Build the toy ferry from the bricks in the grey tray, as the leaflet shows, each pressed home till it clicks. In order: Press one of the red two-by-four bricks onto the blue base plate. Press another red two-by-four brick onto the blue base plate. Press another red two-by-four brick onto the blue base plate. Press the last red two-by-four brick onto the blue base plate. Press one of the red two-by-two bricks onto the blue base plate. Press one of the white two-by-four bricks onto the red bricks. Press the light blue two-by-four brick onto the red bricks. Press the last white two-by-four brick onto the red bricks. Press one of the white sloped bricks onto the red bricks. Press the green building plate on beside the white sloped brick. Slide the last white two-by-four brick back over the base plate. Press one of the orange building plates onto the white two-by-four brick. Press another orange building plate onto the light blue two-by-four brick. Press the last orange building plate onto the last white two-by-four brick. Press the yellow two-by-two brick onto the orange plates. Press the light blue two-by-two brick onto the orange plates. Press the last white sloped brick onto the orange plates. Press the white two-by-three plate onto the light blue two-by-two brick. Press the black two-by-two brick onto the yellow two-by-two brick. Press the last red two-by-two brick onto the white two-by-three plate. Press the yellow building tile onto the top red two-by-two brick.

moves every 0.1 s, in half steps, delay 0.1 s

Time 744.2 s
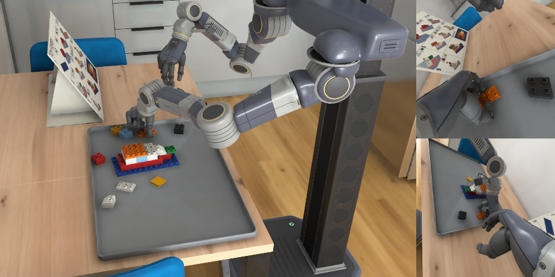C533 R471688636500600500449500414037t515521624i523573626m506572626r490540566l479539560e532688685 L447721604500600500551500414016t517475607i517431608m506456575r490460566l479461559e506661519

hold
Lt500495500i500505500
hold
Li500505500
Lt500500499i500501500
Lt501499498i501504498m500500499r500500499l500500499
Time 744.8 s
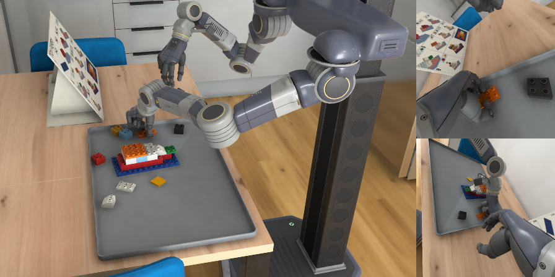C533 R471688636500600500449500414037t515521624i523573626m506572626r490540566l479539560e532688685 L447721604500600500551500414011t517472607i517435608m506456575r490460566l479461559e506661520

Lt501495497i502507496m500500497r500500497l501500497
Lt501492496i502509495
Lt501492497i501508497m500500497r500500497
Lm500500497r500500497l501500498
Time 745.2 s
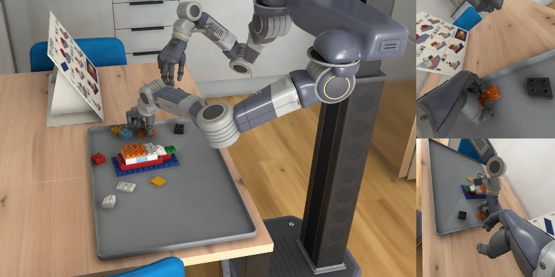C533 R471688636500600500449500414037t515521624i523573626m506572626r490540566l479539560e532688685 L447722604500600500551500414008t518470605i519438607m506456572r490460564l479461557e506661520

Lt501492497m500500497l500500498
Lm500500497r500500497l500500498
L501500498t500496498i501505498m500500497r500500497l500500498
Lt500497499i501505499m500500497l500499498
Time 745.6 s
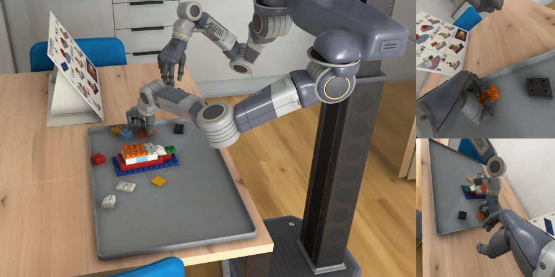C533 R471688636500600500449500414037t515521624i523573626m506572626r490540566l479539560e532688685 L447721604500600500551500414007t518469606i518438607m507456569r490460561l479461555e506661519

Lt500496498i501506498m500500497r500499497l500499498
Lt500495498m500500497l500499498
L501498498t500494497i501508497
L502480497t500493496i501509496m500499498r499499499l500499499e495484497
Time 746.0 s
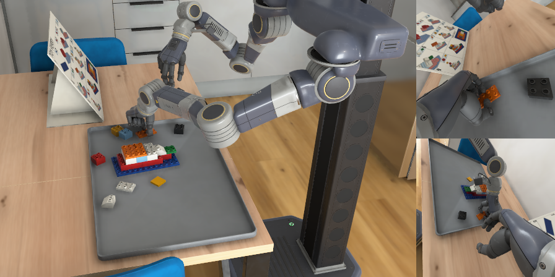C533 R471688636500600500449500414037t515521624i523573626m506572626r490540566l479539560e532688685 L447721604500600500551500414007t518469606i518438608m507456565r491459558l479460552e506661520

L503460495500498500500t500494497i501508497
L506446484499490502500t500497498i501505497r499499499l500499499
L508444474500482500500r500498499
L508456469500474500500
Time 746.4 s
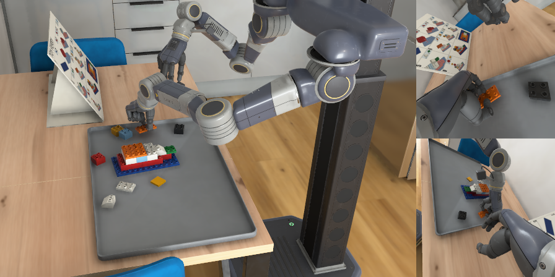C533 R471688636500600500449500414037t515521624i523573626m506572626r490540566l479539560e532688685 L447714603500600500554500416008t518469607i518438608m507455563r490459557l478459551e505656516

L508472469500466500500t500496498i501506497
L509484468500464500500t500495497i501507497e504484472
L510488466500464500500t500494497i502508496e505482470
L512490464500462500500t500493496
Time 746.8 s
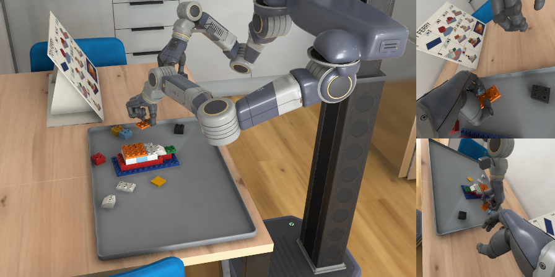C533 R471688636500600500449500414037t515521624i523573626m506572626r490540566l479539560e532688685 L449707596500600500572500431008t518469607i518438608m507455563r490457556l478458551e506652509

L510492463500462500500t500494497
L509492465500464500500t500493496
L509492465500464500500i501509495
L510492466500462500500
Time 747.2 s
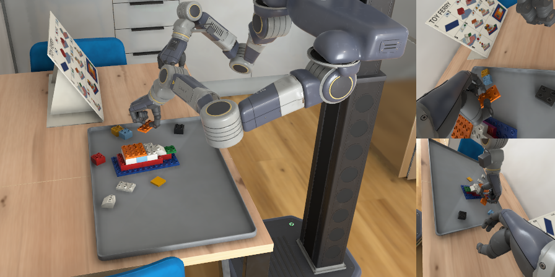C533 R471688636500600500449500414037t515521624i523573626m506572626r490540566l479539560e532688685 L451705588500600500589500454008t518469607i518438608m507455563r490457556l478458551e507650504

L512492464500462500500t500492496
L510492463500464500500e503496492
L509492465500464500500e502494494
L509492465500464500500i502510495e501500498
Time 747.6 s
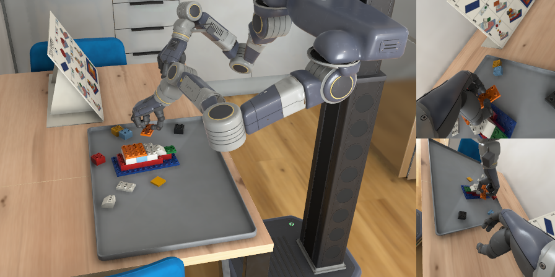C533 R471688636500600500449500414037t515521624i523573626m506572626r490540566l479539560e532688685 L453704580499600500598501481008t518469607i518438608m507455563r490457556l478458551e509651501

L512492464501464498500e501500498
L510492463500464500500e500498500
L510494463500464500500
L509502461500466500500
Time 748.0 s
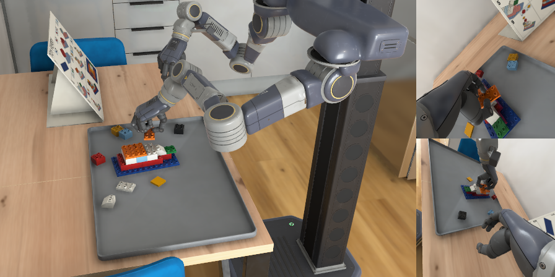C533 R471688636500600500449500414037t515521624i523573626m506572626r490540566l479539560e532688685 L455702573499600500600500509008t518469607i518438608m507455563r490457556l478458551e509650500

L510512459498470499500
L508526474498482499500
L506536492e504516501
L503528499e502508501
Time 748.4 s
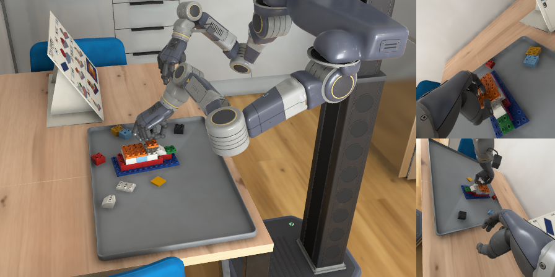C533 R471688636500600500449500414037t515521624i523573626m506572626r490540566l479539560e532688685 L456705565500600500595500530008t518469607i518438608m507455563r490457556l478458551e511653499

L503514499
L501504498
hold
hold
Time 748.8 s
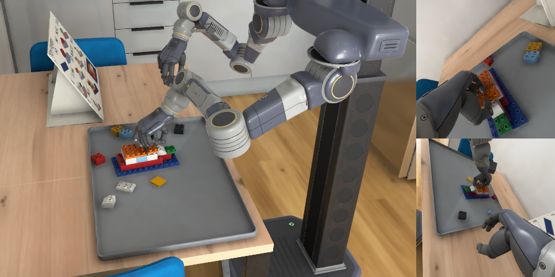C533 R471688636500600500449500414037t515521624i523573626m506572626r490540566l479539560e532688685 L456709565500600500595500531008t518469607i518438608m507455563r490457556l478458551e511654500

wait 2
L498502496
L494500494
L494500494
hold
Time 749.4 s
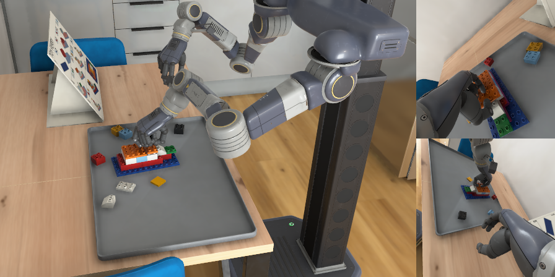C533 R471688636500600500449500414037t515521624i523573626m506572626r490540566l479539560e532688685 L455709565500600500595500531008t518469607i518438608m507455563r490457556l478458551e511654499

L503500499
L503502499
L503504499
L503506499
hold
L503506499
hold
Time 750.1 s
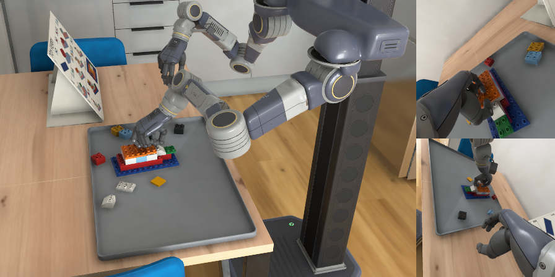C533 R471688636500600500449500414037t515521624i523573626m506572626r490540566l479539560e532688685 L455709564500600500595500531008t518469606i518438608m507455563r490457556l478458551e511655499

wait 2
L503502499t500496498i501505498
L503500499t500500501i500501500
L503498499t500502500i500499500
Lt500504501i500497500
Lt500503500
Lt500501500m500501503r500502502l500501502
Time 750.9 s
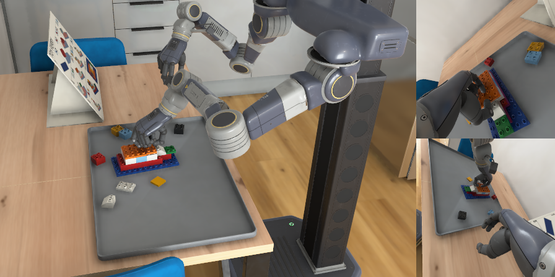C533 R471688636500600500449500414037t515521624i523573626m506572626r490540566l479539560e532688685 L455709564500600500595500531010t518471607i518437608m507455563r490457556l478458551e511655499

L503490499m500501507r500501504l500501503
L503484499m500502507r500503505l501502506
Lm500500506r500501506l500500504
Lm500500505r500500504l500500502
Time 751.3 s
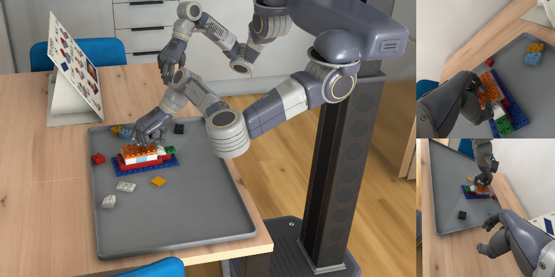C533 R471688636500600500449500414037t515521624i523573626m506572626r490540566l479539560e532688685 L455707565500600500595500530011t518472607i518435608m507457569r490459559l478460554e511654499

Lr500499504l500500502
L501498498r500500502
L501498498500502500500t499504500i499496500r500500502
L501498498500514500500t499507500i499493500r500501501l500500502
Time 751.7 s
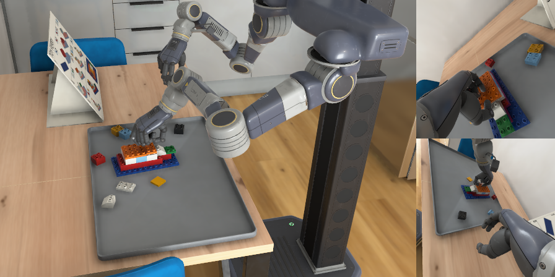C533 R471688636500600500449500414037t515521624i523573626m506572626r490540566l479539560e532688685 L455707565500600500595500530011t518472607i518435608m507457574r490459565l478460557e511654499

L501498498502530501500e512492474
L501498498502536501500r500500501
L503498499500536500500l501501501
L503500499500536500500
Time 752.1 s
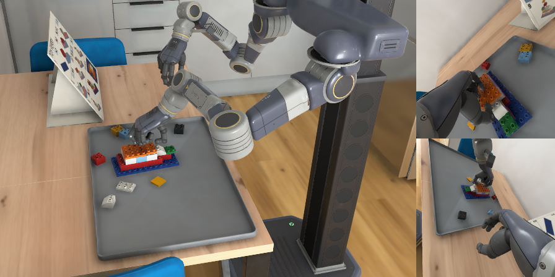C533 R471688636500600500449500414037t515521624i523573626m506572626r490540566l479539560e532688685 L455707565500600500599500512021t517479607i517428608m507457574r490460566l478460559e513653495

L500500500500536500500e515490474
L501498498502536501500
L501498498502534501500
L503500499500536500500
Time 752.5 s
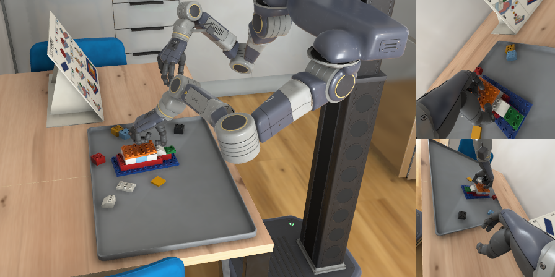C533 R471688636500600500449500414037t515521624i523573626m506572626r490540566l479539560e532688685 L455707565500600500599500484022t517479607i517428608m507457574r490460566l479461560e516651489

L502500501500536500500
L501498498500536500500e507486486
L501498498500536500500
L501498498500536500500
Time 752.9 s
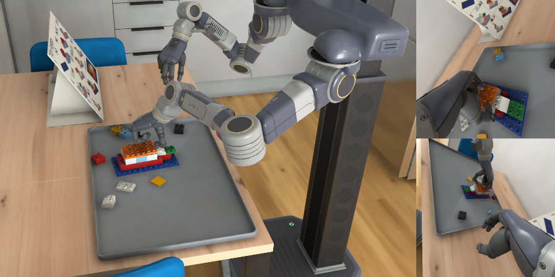C533 R471688636500600500449500414037t515521624i523573626m506572626r490540566l479539560e532688685 L455707565500600500591500458022t517479607i517428608m507457574r490460566l479461560e519649486

L501498498500536500500
L502498501500536500500
L502500501500536500500e500500500
L501500498500536500500
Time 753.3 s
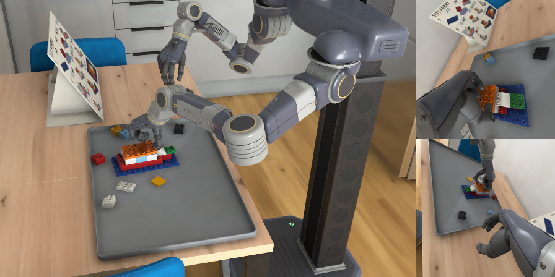C533 R471688636500600500449500414037t515521624i523573626m506572626r490540566l479539560e532688685 L455707565500600500576500434022t517479607i517428608m507457574r490460566l479461560e520648484

L501498498502536501500
L502498501502536501500
L502500501500536500500
L502500501499536502500e490508515
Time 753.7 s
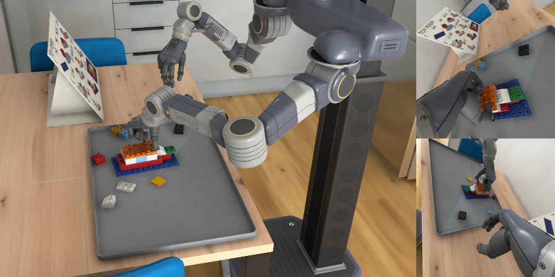C533 R471688636500600500449500414037t515521624i523573626m506572626r490540566l479539560e532688685 L454707565500600500555500416022t517479607i517428608m507457574r490460566l479461560e520651485

L503500499499534502500
L503508499500522500500
L503518499
L501532498
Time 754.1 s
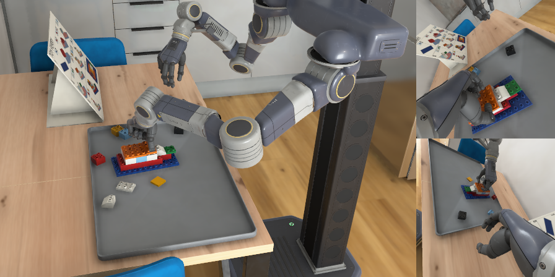C533 R471688636500600500449500414037t515521624i523573626m506572626r490540566l479539560e532688685 L454708565500600500534500406022t517479607i517428608m507457574r490460566l479461560e518653488

L502544497i500499500
L504542498
L502540497
hold
